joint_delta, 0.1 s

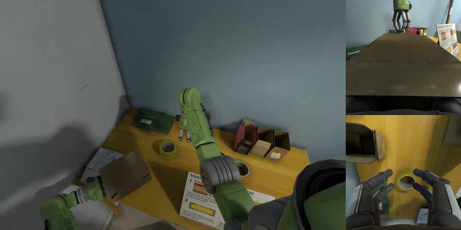R joints 1 4 62 39 131 134 -24, 567 -206 177, 0 0 -100, -89 45 0, 44, tips 19 -30 147, 18 29 147, -18 30 147, -18 -30 147. L joints 30 -25 51 52 120 -123 28, 439 124 146, 31 -93 -18, -95 -31 1, 106, tips 18 63 149, 18 -59 152, -18 -61 152, -18 62 151. Torso joints 747. Base. Camera 111 -20 844, 66 -17 -73, -25 -97 0

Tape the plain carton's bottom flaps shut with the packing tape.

R500500500500500500500501i500500500m500500500r500500500 L500500500500500500500520t501532485i500448468m500449469r500548470 B500497507
